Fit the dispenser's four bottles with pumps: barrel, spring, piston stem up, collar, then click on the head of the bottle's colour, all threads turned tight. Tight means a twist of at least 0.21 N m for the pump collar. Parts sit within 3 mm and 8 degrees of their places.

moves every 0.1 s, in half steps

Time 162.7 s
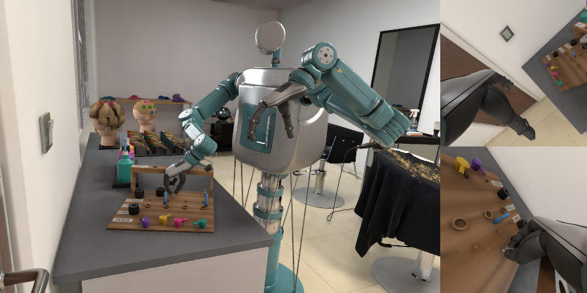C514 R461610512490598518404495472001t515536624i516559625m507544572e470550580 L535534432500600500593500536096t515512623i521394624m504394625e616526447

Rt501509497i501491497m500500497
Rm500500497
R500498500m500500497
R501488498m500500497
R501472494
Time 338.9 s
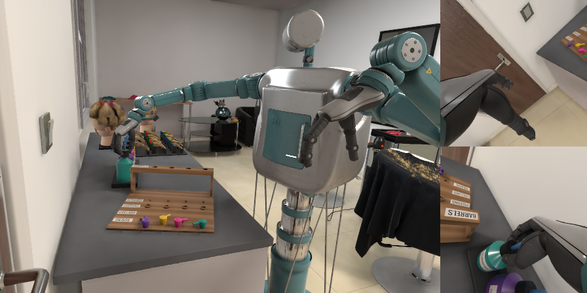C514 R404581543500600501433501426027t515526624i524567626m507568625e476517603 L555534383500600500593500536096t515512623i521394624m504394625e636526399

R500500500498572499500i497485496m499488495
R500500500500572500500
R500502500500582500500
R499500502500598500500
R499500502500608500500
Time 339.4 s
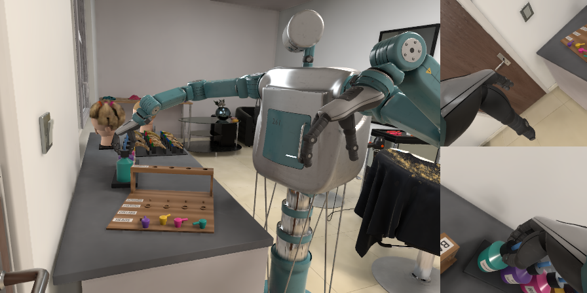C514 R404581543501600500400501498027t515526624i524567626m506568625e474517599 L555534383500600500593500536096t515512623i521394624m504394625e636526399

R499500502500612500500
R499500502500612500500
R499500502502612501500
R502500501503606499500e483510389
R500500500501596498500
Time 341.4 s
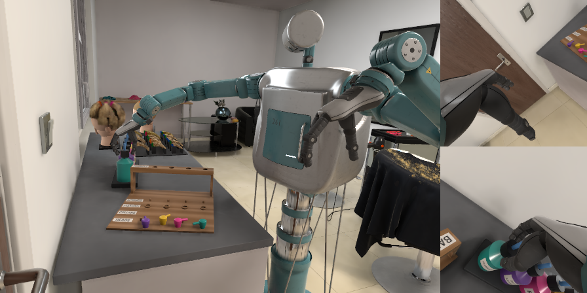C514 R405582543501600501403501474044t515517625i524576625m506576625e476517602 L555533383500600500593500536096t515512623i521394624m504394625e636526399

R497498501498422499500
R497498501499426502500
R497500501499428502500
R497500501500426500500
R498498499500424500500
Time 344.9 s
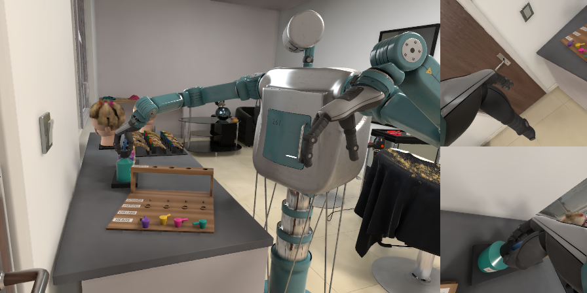C514 R404582543499600499411500546027t512525624i524566625m506567625e472525590 L555534383500600500593500536096t515512623i521394624m504394625e636526399

hold
R503508504501504498500t507525492
R503508504
hold
R501508503501522498500
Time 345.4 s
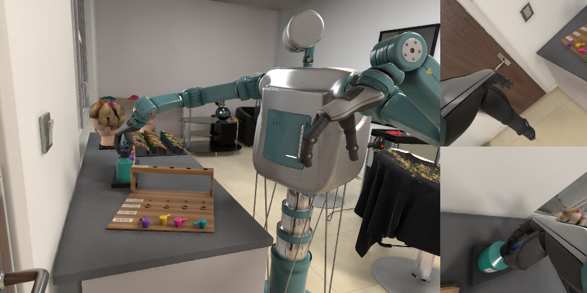C514 R404582543499600499413500550027t512525624i524566625m506567625e472525589 L555534383500600500593500536096t515512623i521394624m504394625e636526399

R501508503501552498500
R504508502501550498500t508526492
hold
Rt512526492i498489497
hold
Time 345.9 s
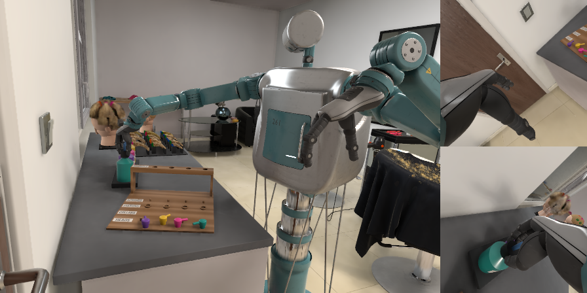C514 R404582543499600499428500570026t509525624i524565625m506568625e470527581 L555534383500600500593500536096t515512623i521394624m504394625e636526399

hold
R503508504501520498500t513526492
R503508504501532498500
R502506501502526496500
Rt515526492m499486495
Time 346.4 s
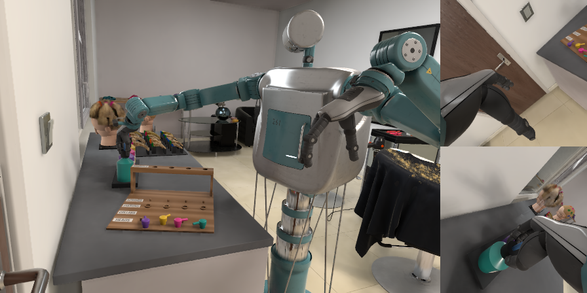C514 R404582543500600500439500580026t508525623i524564625m506568625e469527577 L555534383500600500593500536096t515512623i521394624m504394625e636526399

hold
R504506502t517526492
Rt513520495i498492497m500489496
Rt505507499i499497499m500496499
R504504502t500499500i500501500m500501500
R504498502t500499500i500501500
R502492501t501498500i500502500m500501500
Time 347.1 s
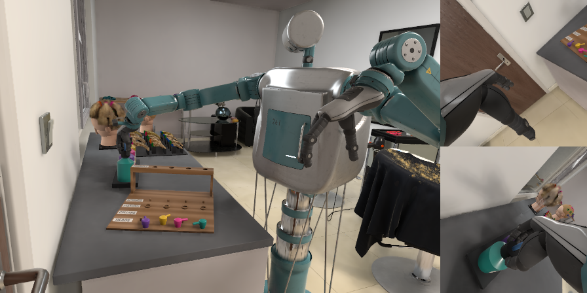C514 R404582543500600500440500580030t507523624i525566625m506569625e469527576 L554534383500600500593500536096t515512623i521394624m504394625e636526399

R502476501t501498500i500503500m500502500
R500462500t502495500i500507500m500505500
R500456500t504494500i499509500m500506500e495476504
R501458498t505496501
R500474500500500500500t505499501
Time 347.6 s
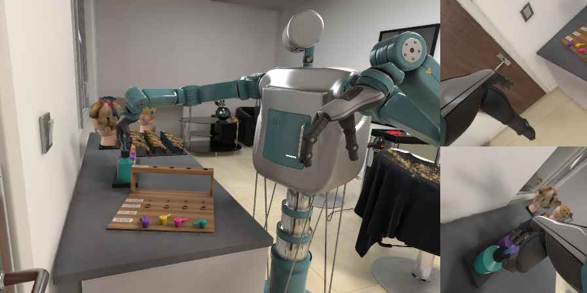C514 R404572543500600500441500580044t512517624i524575625m506576625e468523577 L555533383500600500593500536096t515512623i521394624m504394625e636526399

R500492500m500501500
hold
Rt501500500
hold
hold
R501500498
hold
R501500498
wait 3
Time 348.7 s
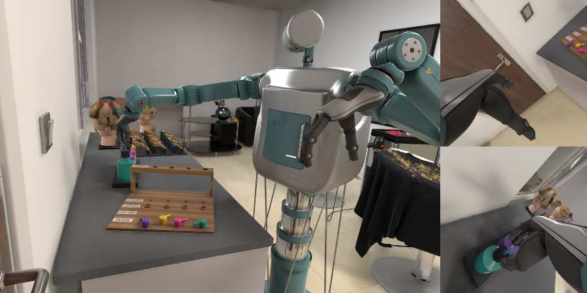C514 R404572543500600500441500580044t515517625i524576625m506576625e468522577 L555534383500600500593500536096t515512623i521394624m504394625e636526399

R500484500500498500500
R502470496500494500500t500503500i500498501m500497500
R509468482500482500500t500505500i500496501m500495500
R518476467500472500500i500496500
R527496446500466500500t501507499m500497499
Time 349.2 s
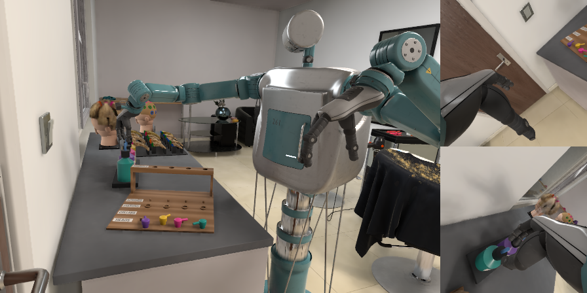C514 R406566539500600500431500573036t515521625i524573626m506572625e468520579 L555533383500600500593500536096t515512623i521394624m504394625e636526399

R532516431500462500500t500501500m500499500
R538526425500462500500
R538526425500462500500e500508487
R539528428500462500500
R537526427498462499500
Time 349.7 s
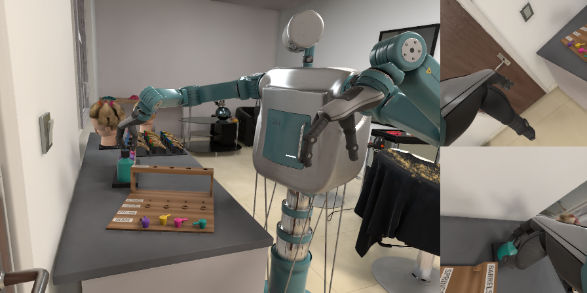C514 R416571520500600500410499544034t515523625i524571625m506571625e468523576 L555533383500600500593500536096t515512623i521394624m504394625e636526399

R537526427498462499500
R537526427498462499500
R537526427500462500500
R538526425500462500500e501510469
R538526425500462500500e501508469
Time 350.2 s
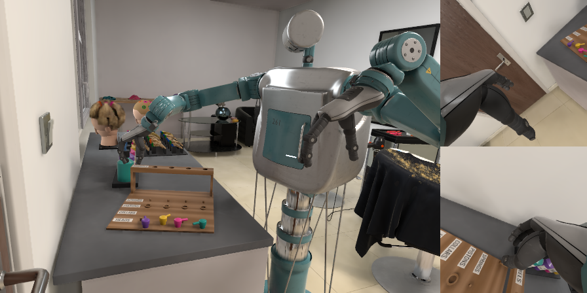C514 R425579500500600500400500510034t515522625i524571625m506571625e469527569 L555534383500600500593500536096t515512623i521394624m504394625e636526399

R537526427498462499500e504510468
R537526427498462499500e505514466
R538526425500462500500e506514463
R538526425500462500500e507512461
R537526427497462501500
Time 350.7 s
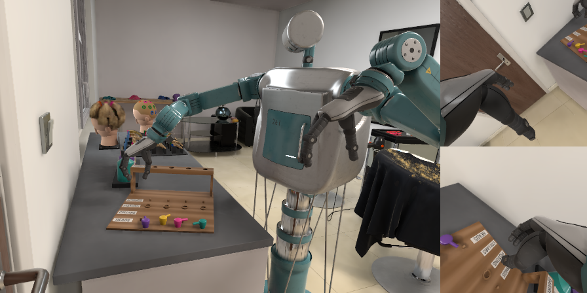C514 R434585481500600501402500478034t515522625i524571625m506571625e470530558 L555534383500600500593500536096t515512623i521394624m504394625e636526399

R539526428497462501500
R537526427500462500500
R537526427500462500500
R536528429500462500500
R532536440498464499500
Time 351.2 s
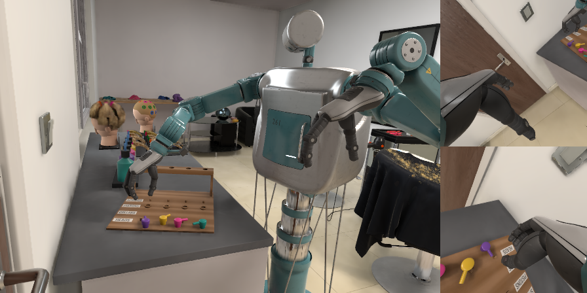C514 R445593460500600501418500442034t515522625i524571625m506571625e474534546 L555534383500600500593500536096t515512623i521394624m504394625e636526399

R526544452498468499500e517512468
R514544474499478502500e513510480
R503536490499488502500
R500522500
hold
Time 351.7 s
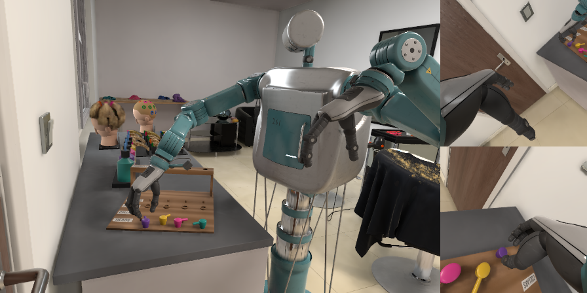C514 R448602453500600500430500429034t515522625i524571625m506571625e477537541 L555534383500600500593500536096t515512623i521394624m504394625e636526399

hold
hold
hold
R500510500501498498500
R500520500
R500526500
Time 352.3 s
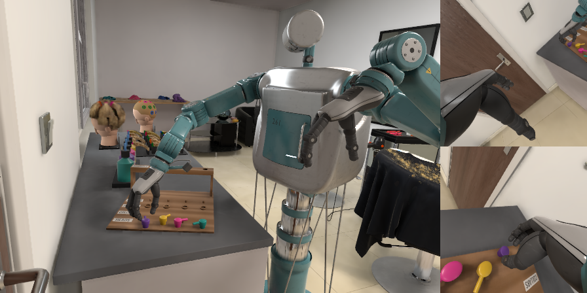C514 R449605453501600500431501428034t515522625i524571625m506571625e477538541 L555534383500600500593500536096t515512623i521394624m504394625e636526399

R500526500t500503500i500498500m500497500
R502524501t500505500i500496500m500495500
R502520501t500505500i500496500m500495500
R500512500t500505500i500496500m500495500
Rt500505500i500496500m500495500
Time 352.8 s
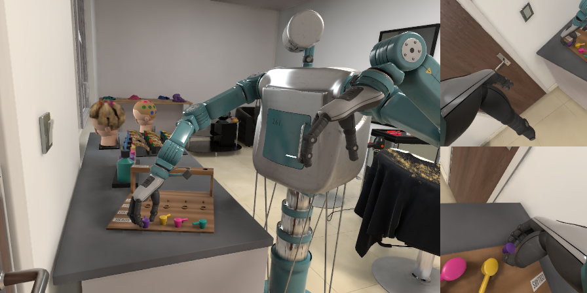C514 R449610453500600500431501428024t515528625i524567625m506565625e479541540 L555534383500600500593500536096t515512623i521394624m504394625e636526399

Rt500505500i500496500m500495500
Rt500500499i500496500m500499500
Rt500502499i499500500m500499499
R500500500t500508498i499498499m500496498
Rt501515496i499496498m500493497
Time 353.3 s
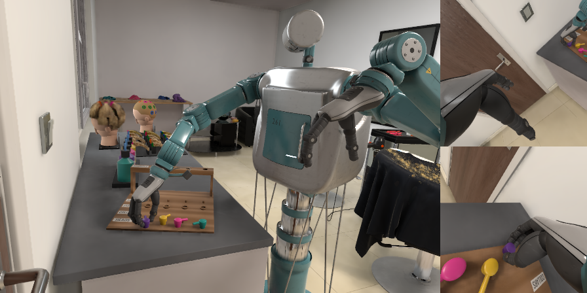C514 R449610453500600500431501428020t515529624i523564625m506563625e479541539 L555534383500600500593500536096t515512623i521394624m504394625e636526399

Rt501516495i500493498m500492497
hold
hold
R499484502t501514496
R495470509500504500500i498493498
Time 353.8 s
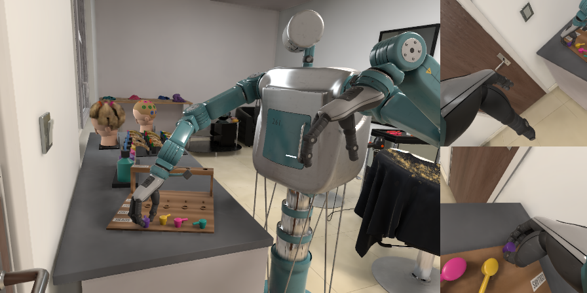C514 R449609453500600500431501428017t515532624i524564625m507563625e479540540 L555534383500600500593500536096t515512623i521394624m504394625e636526399

R484460534500514500500
R473454558500524500500
R464450576500532500500t501513497i499494499e469476565
R462450584500536500500t501514496i499493498e472474569
R461450586500536500500t501516495i499492498m499491497e477476567
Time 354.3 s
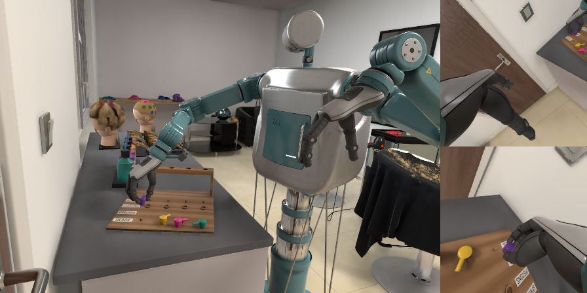C514 R442597469500600500416500446017t515531624i524564625m507563625e472535554 L555534383500600500593500536096t515512623i521394624m504394625e636526399

R461450586500536500500e484478564
R461450586500538500500e488476560
R461450586500538500500e490474556
R461450586500536500500
R460454587500536500500
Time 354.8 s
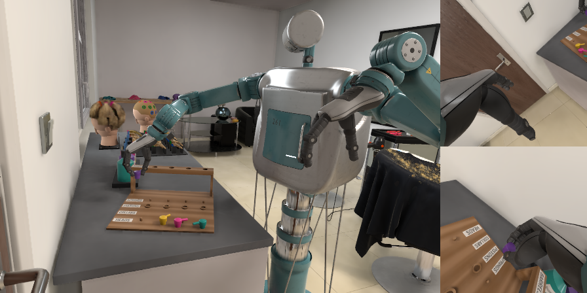C514 R431583492499600499403499477017t515531624i524564625m506562625e469529571 L555534383500600500593500536096t515512623i521394624m504394625e636526399

R457454588500538500500
R459456589500536500500t501514496i499494498m500493497
R460458587500536500500t501512496i499495498m500494497
R459460589500536500500t501511497e502472542
R458460591500536500500
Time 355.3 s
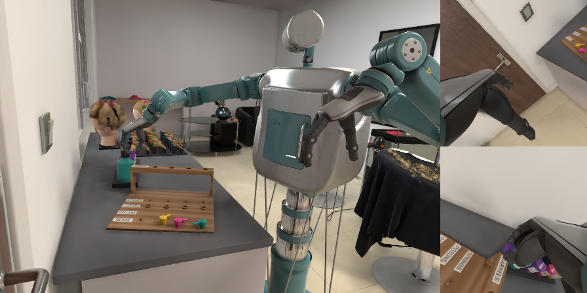C514 R421572517499600498401499511017t515531624i524564625m506562625e470523585 L555534383500600500593500536096t515512623i521394624m504394625e636526399

R458460591502538501500i499495499m500494498
R458464591502538501500
R458466591500536500500
R457466593500536500500
R457466593502536501500
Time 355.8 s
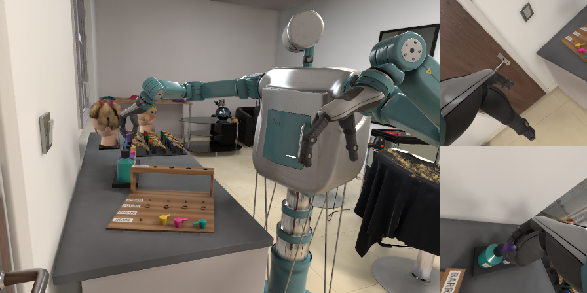C514 R411563539498600498409499541018t515531624i524564625m506563625e472518594 L555534383500600500593500536096t515512623i521394624m504394625e636526399

R457466593502538501500e506480519
R459470589500536500500e502480513
R467490575500534500500
R475510555502528501500
R487526529502518501500t501512496i499494498
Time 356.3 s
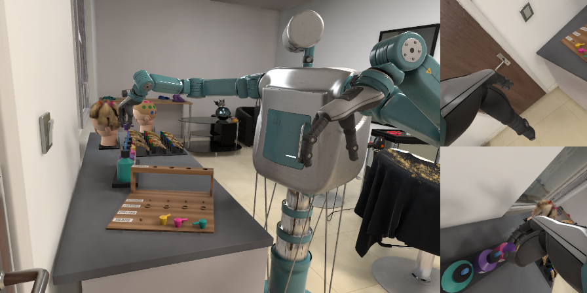C514 R400557563498600499429499570018t515531624i524564625m506563625e473515596 L555533383500600500593500536096t515512623i521394624m504394625e636526399

R495530509502510501500
R500520500t501512497
Ri499495499
hold
hold
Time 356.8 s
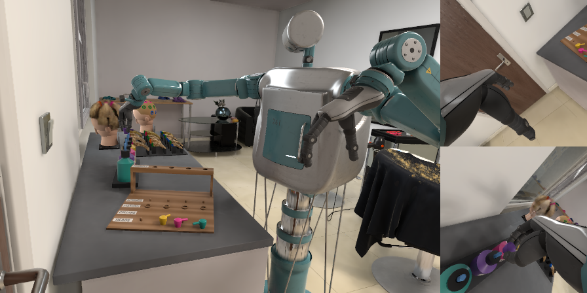C514 R400561564497600500432498573018t515531624i524564625m506563625e472517595 L555534383500600500593500536096t515512623i521394624m504394625e636526399

hold
R499510497498500499500
R499522497
R501524498498500499500
R501520498
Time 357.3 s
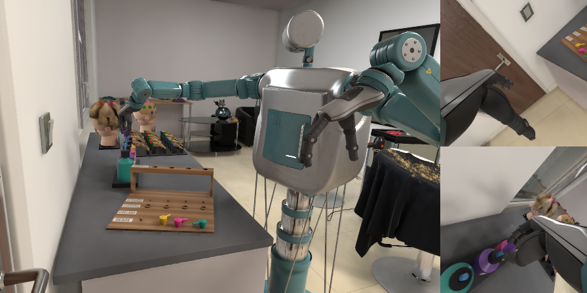C514 R400565564498600499432499573018t515531624i524564625m506563625e473518595 L555534383500600500593500536096t515512623i521394624m504394625e636526399

R500514500
R500510500
R500508500
R500508500
Rt500511497
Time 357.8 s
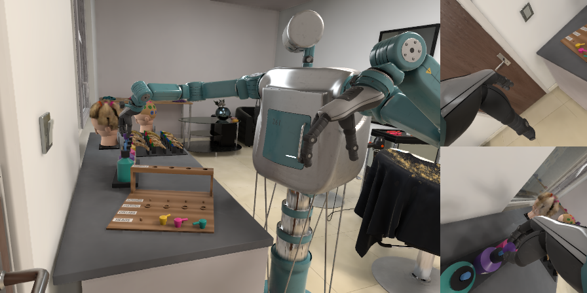C514 R400568564498600499432499573017t515531624i524564625m506563625e473519595 L555534383500600500593500536096t515512623i521394624m504394625e636526399

hold
Rt500512496i499493498m500493497
Rt501513496m500492497
R500504500t501519494i499491497m499490496
R500508500t503529488i498485495m499485493
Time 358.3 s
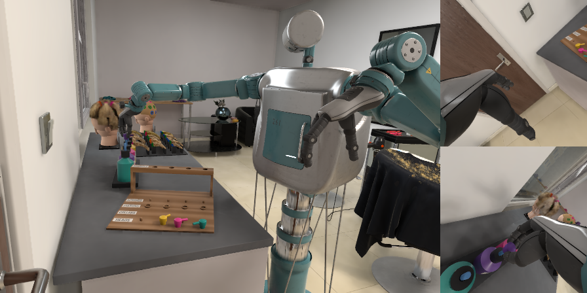C514 R400568564498600499432499573017t515531624i524564625m506562625e473519595 L555534383500600500593500536096t515512623i521394624m504394625e636526399

R500514500t504533485i498483494m499483492
R500520500t504533485
R500524500m499483492
R500526500
R500530500
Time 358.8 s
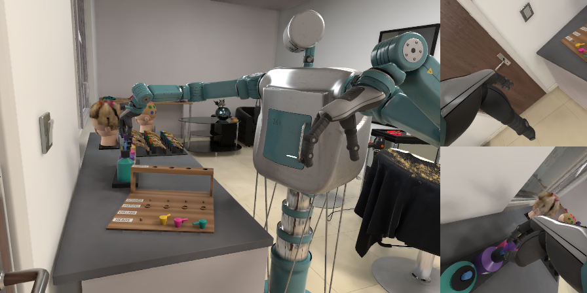C514 R400569564497600499432499573015t515533624i525563625m505562625e473520595 L555534383500600500593500536096t515512623i521394624m504394625e636526399

Rt504533484i496484494
hold
hold
R499530502t505534484i497483494
R499534502m500482492
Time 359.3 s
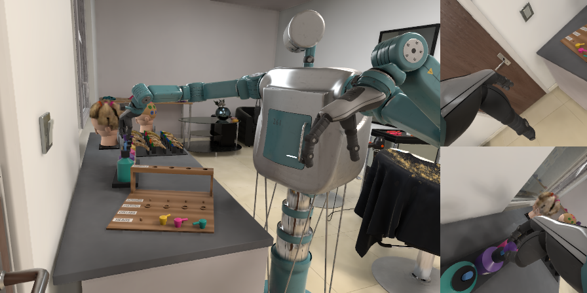C514 R400570564496600499432499573015t515533623i523563625m505562624e473520595 L555534383500600500593500536096t515512623i521394624m504394625e636526399

Rt505535483
hold
Rm502483492
hold
hold
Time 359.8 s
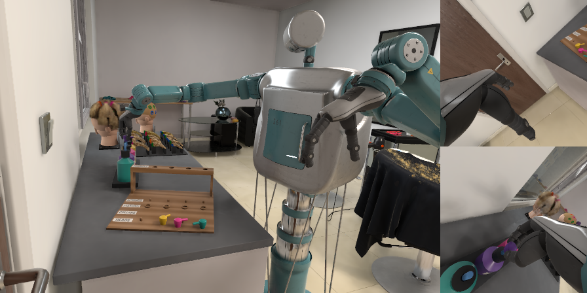C514 R400571564497600499432499573015t515533623i523563625m506562624e473520595 L555534383500600500593500536096t515512623i521394624m504394625e636526399

R500518500499498497500
R500508500
R500500500
R502492501
R502492501
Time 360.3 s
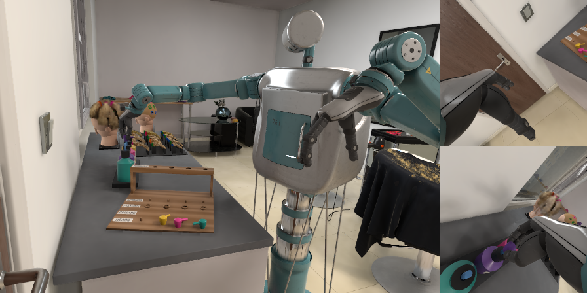C514 R400570564498600499432500573015t516533624i524564625m506562625e473520596 L554534383500600500593500536096t515512623i521394624m504394625e636526399

hold
hold
hold
R500502500
R500508500t503527489i498486496m499486494
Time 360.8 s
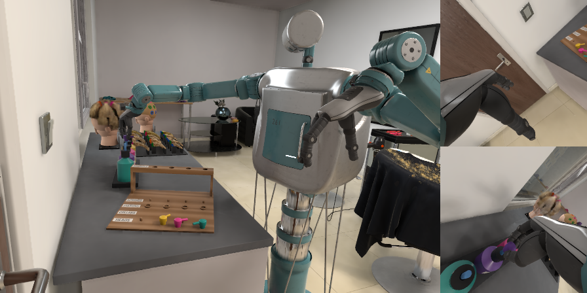C514 R400570564498600498431500573015t516533624i524564625m506562625e473520596 L555533383500600500593500536096t515512623i521394624m504394625e636526399

Rt501510497i499495499m500495498
R500502500t500499500i500501500m500501500
R500496500t500499500i500501500
R501488498t500499500i500502500m500502500
R500476500t500499500i500502500m500502500
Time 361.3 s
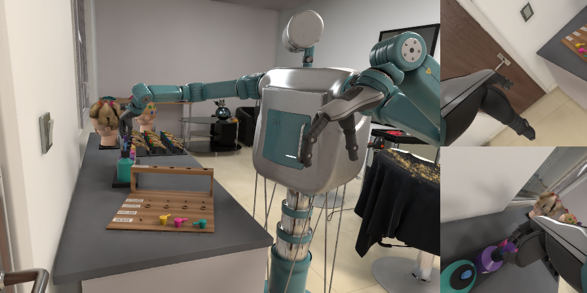C514 R400569564498600499431500573021t516530624i524566626m506564625e473520596 L554534383500600500593500536096t515512623i521394624m504394625e636526399

R500466500t500494500i499505500m500505500
R500476500t500492500i500506500m500507500
Rt500494500i500504500m500505500
Ri500501500
Ri500499500
